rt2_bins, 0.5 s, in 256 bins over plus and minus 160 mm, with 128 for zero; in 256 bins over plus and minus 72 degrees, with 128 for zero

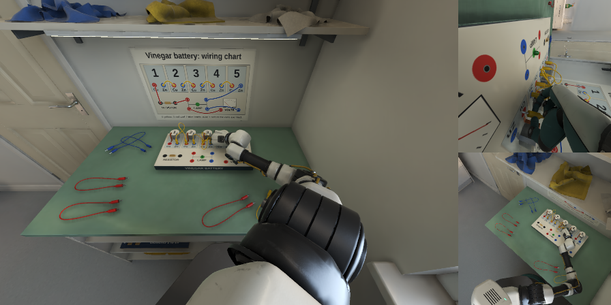R 503 -544 908, 50 -61 -61, 77 63 0, 1, tips 16 35 106, 21 56 108, 6 45 63, -10 43 56, -22 42 51. Base. Head -50 45. Camera 51 -68 1483, 44 -54 -72, -77 -64 1

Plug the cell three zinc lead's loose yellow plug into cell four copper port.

0 127 128 117 128 128 128 255 129 132 126 128 125 126 128 128 128 128 128 128 128 128 128 128 128 128 128 128
